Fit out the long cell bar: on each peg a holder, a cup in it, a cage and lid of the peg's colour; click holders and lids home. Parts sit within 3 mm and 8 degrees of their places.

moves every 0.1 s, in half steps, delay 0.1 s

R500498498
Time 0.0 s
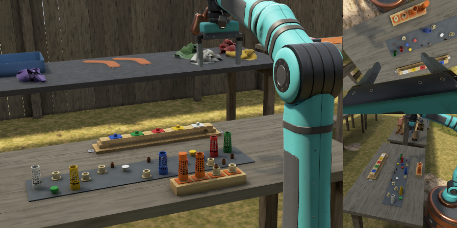C518 R536578619500600500403500475110

E493510
E477535
E456567
E438594
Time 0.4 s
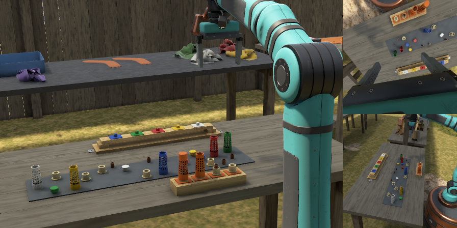C518 R536578620500600500403500475110

E432603
E441591
E461560
hold
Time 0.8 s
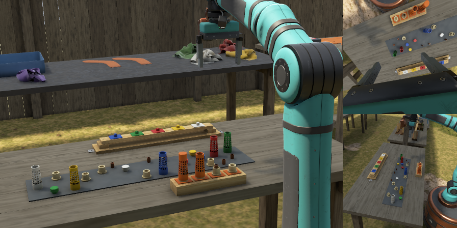C518 R536578620500600500403500475110

hold
hold
hold
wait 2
R497532495500498500500
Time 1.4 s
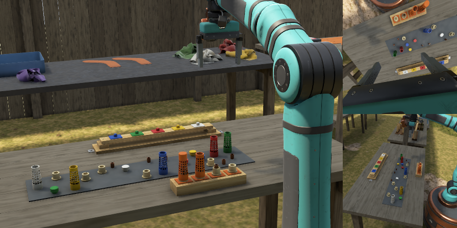C518 R536578620500600500403500475110

R494566492500494500500
R488604491500488500500
R486624490500484500500
R484636489500480500500
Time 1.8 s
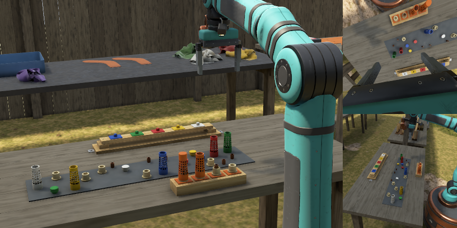C518 R535586619500600500404500473110

R485640489502478501460
R485640489502478501460
R485642488502478501460
R487642488500478500460
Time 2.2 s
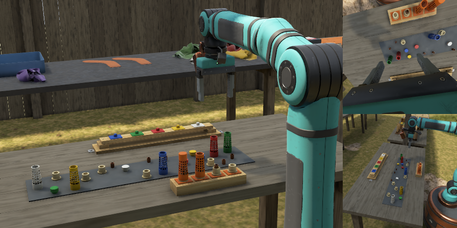C518 R533607618500600500407500463078

R487642490500476500474
R487642490500476500500
R488640489502478501500
R487630491502482501500
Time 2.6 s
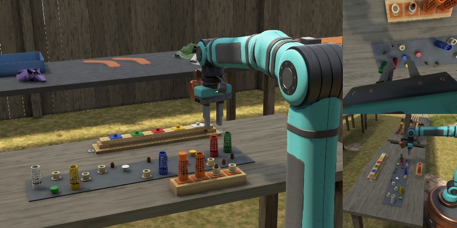C518 R531629617500600500413500452034

R489612491502486501500
R493576493
hold
hold
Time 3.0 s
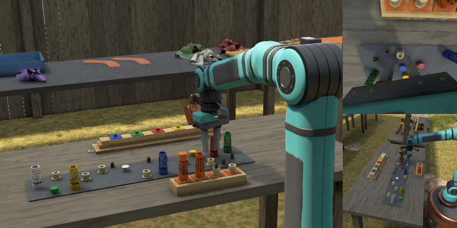C518 R529648615500600500417500444034

hold
hold
R501498498
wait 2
R501496498
R502496497
hold
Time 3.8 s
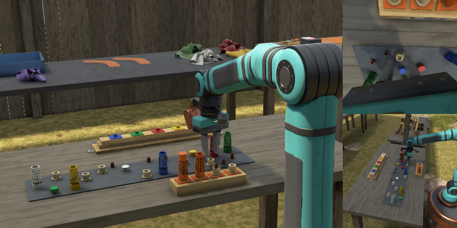C518 R529650615500600500417500444034

hold
hold
hold
R499518502
R499538502497500501500
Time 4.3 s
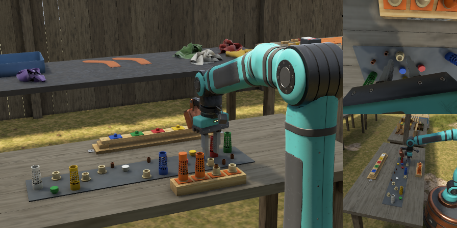C518 R529650615500600500417500444034

R499548502
R499542502
R500528500500500500500
hold
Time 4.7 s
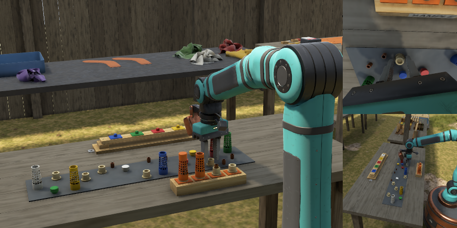C518 R528656616500600499417499444034

hold
R501498498500500500466
hold
hold
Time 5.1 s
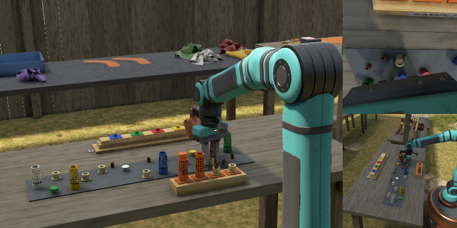C518 R529658616500600499417500444021

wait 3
R498464506502502501500
R493430517502504501500
R484400542500510500500
R474394567500514500500
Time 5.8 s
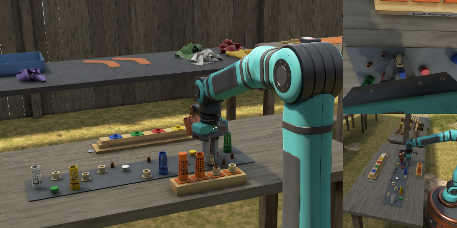C518 R528654617500600500417500444021

R465406594500518500500
R458420613500518500500
R452440625500520500500
R449454632500520500500
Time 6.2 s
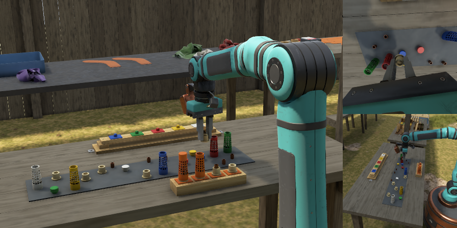C518 R524639629500600500413500451021

R448470638500520500500
R447482639500518500500
R446492640500518500500
R446502640502518501500
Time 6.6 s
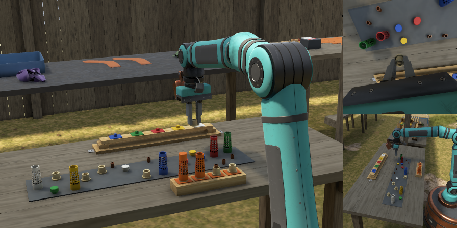C518 R516633649500600499408499460021

R448514639502520501500
R449526635502520501500
R455540618502516501500
R464550594500512500500
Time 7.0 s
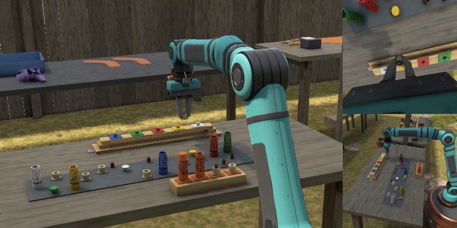C518 R508635671500600499405499470021

R477540558
R490524530
hold
hold
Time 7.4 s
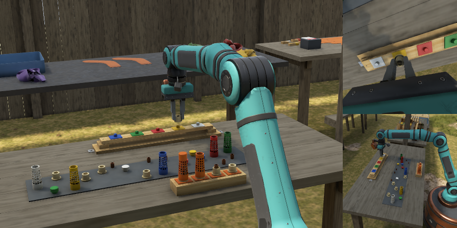C518 R503641683500600499403499475021

hold
R500510500
R499520502502500499500
R500530500
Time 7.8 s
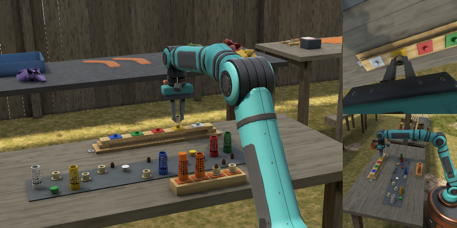C518 R503642683500600499403499475021

R500536500
R501540498
R501542498
R500538500
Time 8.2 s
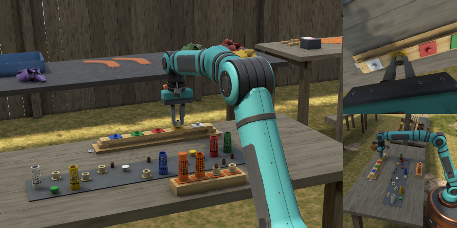C518 R503646683500600500403500475021

hold
hold
R500526500
hold
hold
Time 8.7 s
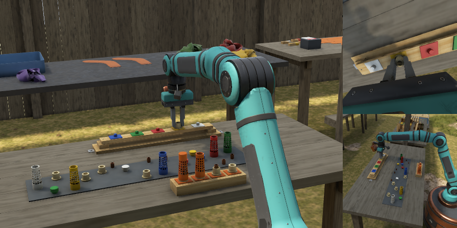C518 R503648683500600501403500475021

R500510500
R500496500
R500494500
hold
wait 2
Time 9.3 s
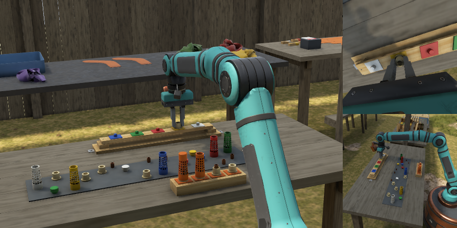C518 R503648683500600500403500475021

R500494500500500500513
hold
hold
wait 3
R501496498
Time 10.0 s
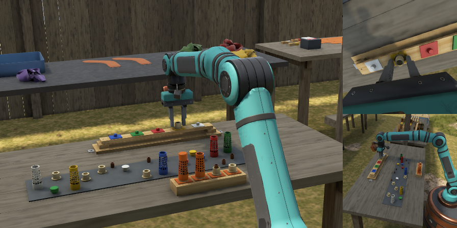C518 R503648684500600500403500475034

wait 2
R499460496
R490426489
R464412464
R432426435
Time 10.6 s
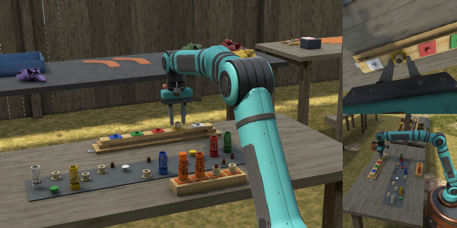C518 R502644683500600500403500475034

R405456411
R390480397
R385496392
R382506389
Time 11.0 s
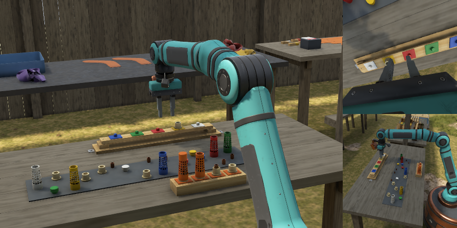C518 R491635672501600500403501475034

R382508389
R382512389
R384512389499502502500
R384512389
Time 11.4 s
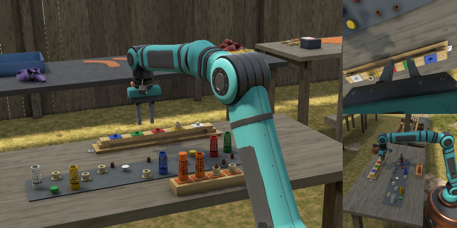C518 R472637656501600500403501475034

R384514390
R383512390
R383514390
R383514390
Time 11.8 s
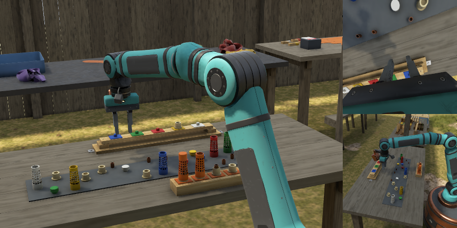C518 R454639639501600500403501476034

R383516390
R386516389
R386516389
R385516391
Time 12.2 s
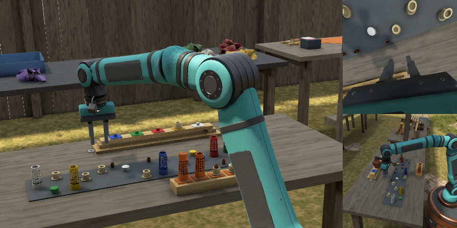C518 R436642623501600500403501476034

R383516390
R387518393
R402528405
R422536425
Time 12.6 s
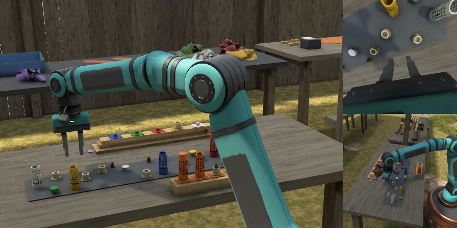C518 R418645606501600500403501476034

R451532450
hold
hold
hold
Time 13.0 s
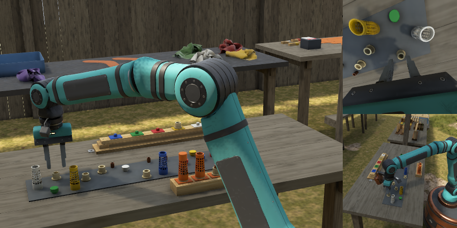C518 R408650597501600500403501476034

hold
hold
R500518498
R500536498
R499544498
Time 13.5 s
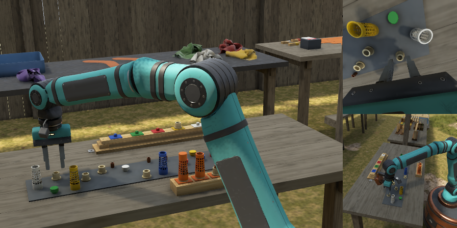C518 R408651596500600500403500476034

R500538500
R502522499
R502510499
R502502499
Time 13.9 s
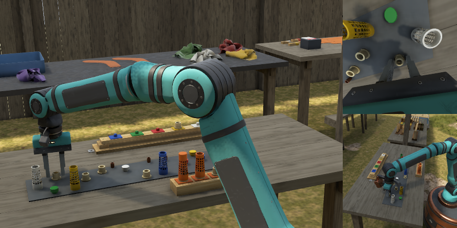C518 R407657596500600500403500476034

R502498499500500500466
hold
hold
hold
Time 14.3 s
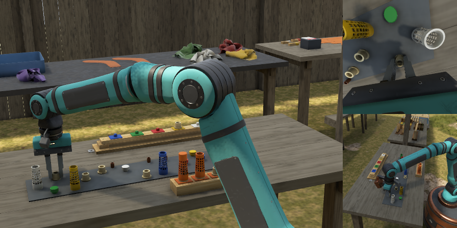C518 R407658596500600500403500476021

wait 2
R523480522
R548464547
R576454577
R592452593
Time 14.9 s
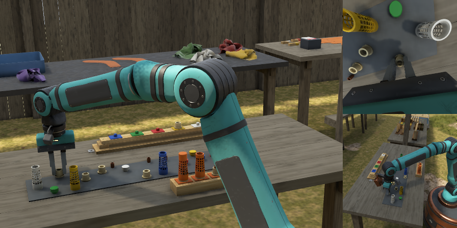C518 R411655600500600500403500476021

R602458604
R607462607
R609466610
R609468610
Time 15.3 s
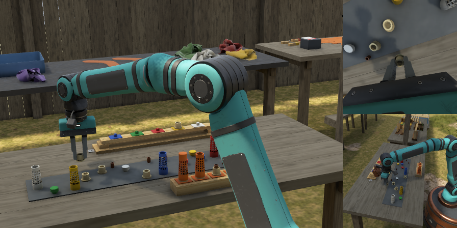C518 R426649616500600499403500476021

R609470610
R611472610
R611474610
R610476612
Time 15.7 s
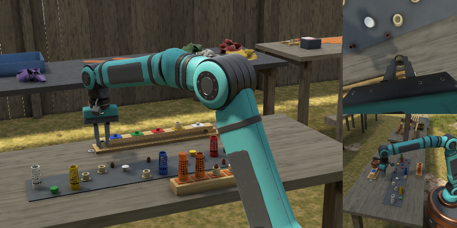C518 R442645633500600499403500476021

R610478612
R610478612
R611480610
R611482610
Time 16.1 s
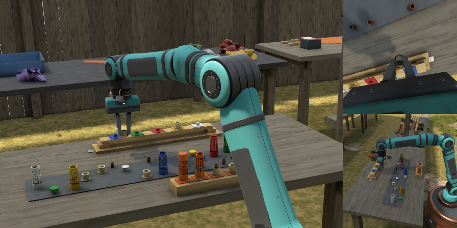C518 R458642650500600499403500476021

R613486611
R611492610
R600500601
R586508585
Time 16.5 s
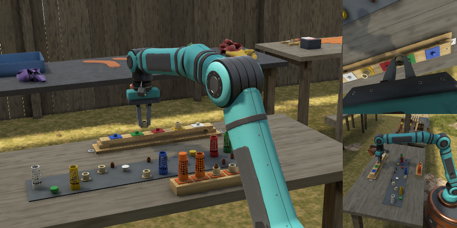C518 R475640667500600499403500476021

R558510558
R533506531
hold
R506498501
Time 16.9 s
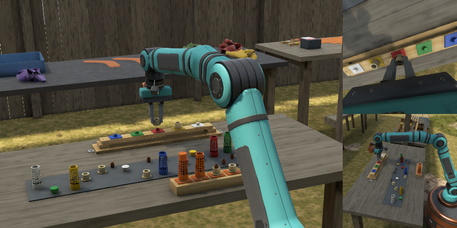C518 R484642676500600500403500476021

R502498499502500500500
hold
hold
hold
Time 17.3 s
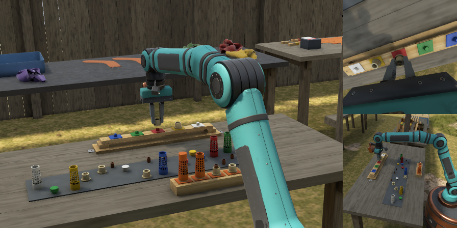C518 R484642677500600500403500476021

R500506500
R500516500
R502528500
R502536499
R502540499
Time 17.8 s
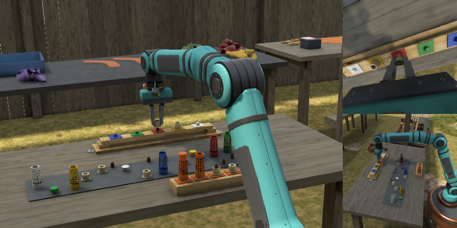C518 R484644677500600500403500476021

R502542499
R500538498
R500536500
hold
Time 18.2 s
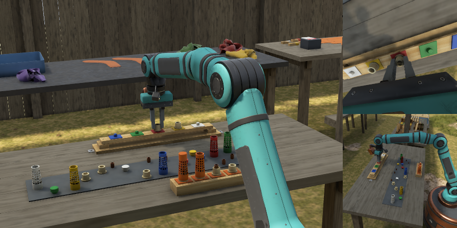C518 R484647677500600501403500476021

hold
hold
R500498498
hold
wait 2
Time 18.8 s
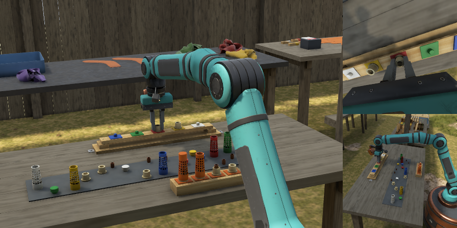C518 R484649677500600500403500476021

hold
R500496500
R500494500
hold
hold
R500494500500500500513
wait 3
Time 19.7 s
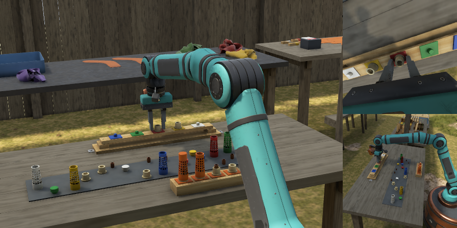C518 R484648677500600500403500476034

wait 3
R501464488
R501434473
R498422435
R493434395
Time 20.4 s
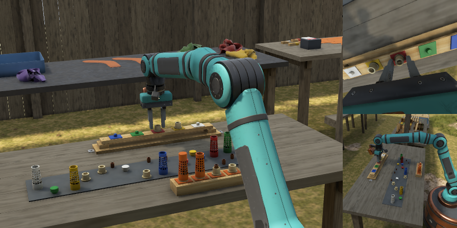C518 R484645676500600500403500476034

R490454366
R490470349
R491478345
R490484343
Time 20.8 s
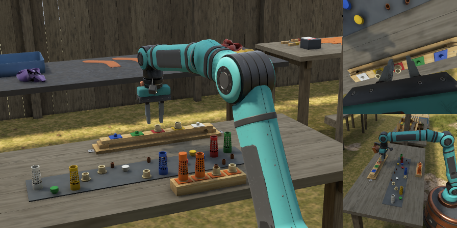C518 R482637659500600501403500476034

R490484343
R490486343
R490488343
R490490341
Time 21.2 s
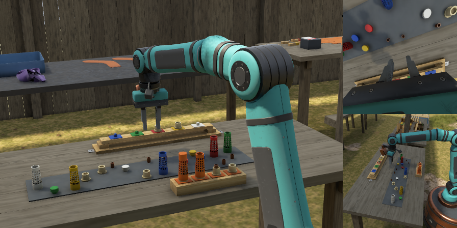C518 R480635635500600501403500476034

R490494341
R491502345
R492528360
R494558383
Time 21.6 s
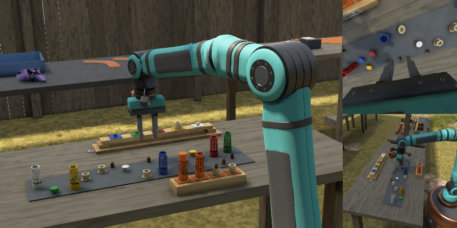C518 R479634611500600501403500476034

R495586420
R499594456
R501572480
R502542492
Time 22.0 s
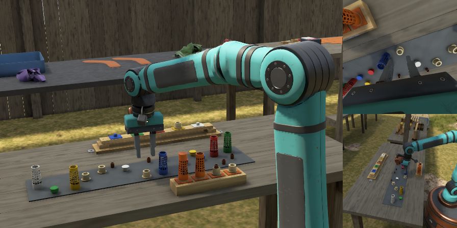C518 R477644596500600501403500476034

hold
hold
hold
hold
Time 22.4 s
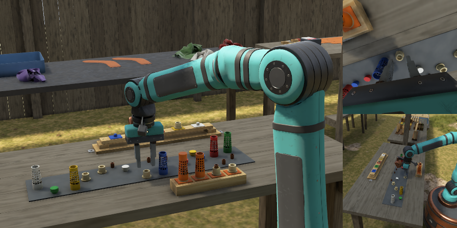C518 R477650596500600500403500476034

R502518499
R502536499
R502546499
R502540499
R502524499
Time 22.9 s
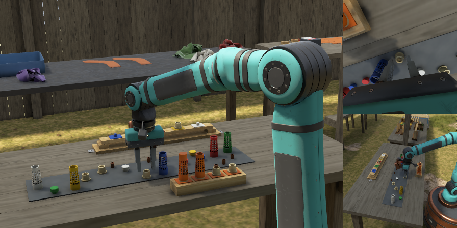C518 R477654596500600500403500476034

hold
hold
R502500499500500500466
hold
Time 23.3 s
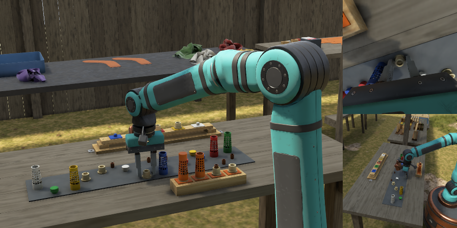C518 R478658596500600500403500476034

hold
hold
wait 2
R497478530
R491458562
